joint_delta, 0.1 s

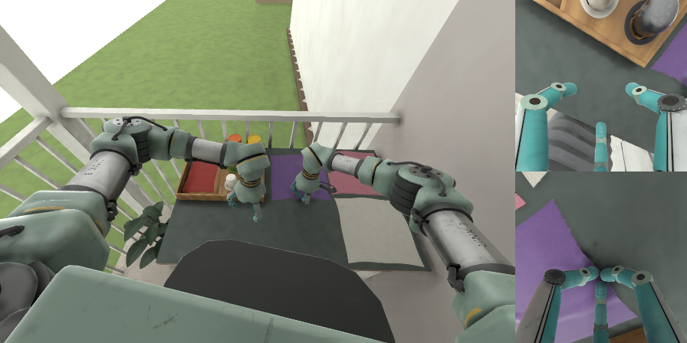R joints 68 13 -101 63 -125 82 81, 538 -87 12, -4 -3 -100, -63 77 1, 10, tips 0 -13 142, 7 4 140, -15 8 142. L joints 73 29 -98 112 -141 102 34, 405 107 113, -1 5 -100, 93 -36 -3, 81, tips 0 49 147, 42 -24 147, -42 -24 147. Torso joints 456. Base. Head 12 52. Camera 98 15 706, 61 12 -79, 20 -98 0

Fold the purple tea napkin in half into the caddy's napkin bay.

R501498499497501502498495t500497502i504503503m500500501 L500500500500500500500501t500500500i500500500m500500500 B500500500 E501500
